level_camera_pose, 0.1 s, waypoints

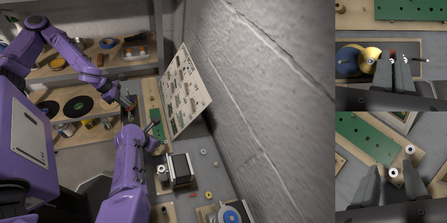R -67 626 324, 27 87 42, 83 1 -56, 36. L -206 593 504, 49 87 1, 2 0 -100, 7. Base. Camera 721, -1 79 61, 100 2 0
R483656331527587542583501444036 L449648376549587501502500400007 B500500500

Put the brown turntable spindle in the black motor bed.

R483656331527587542583500445036 L448651376548588501502500400007
